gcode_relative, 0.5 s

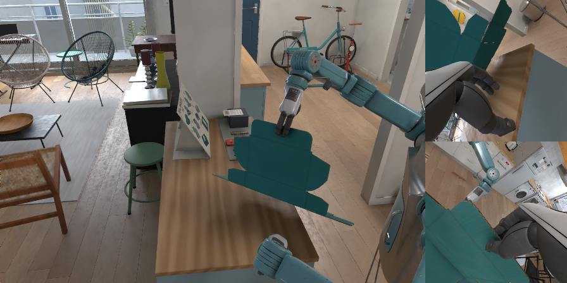R 505 94 1272, 17 0 -98, -1 100 0, 0, tips 16 41 124, 22 53 125, 4 52 126. L 450 343 990, 34 -14 -93, 5 99 -13, 62, tips 15 -8 124, 21 -85 125, 4 -85 125. Base. Camera 290 946 1737, 41 -76 -50, -88 -47 -2

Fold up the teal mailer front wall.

T2 G91 G1 X0.0 Y0.0 Z0.0 A0.0 B0.0 C0.0 S61.7
M100 (base) 16.2 -155.2 12.9
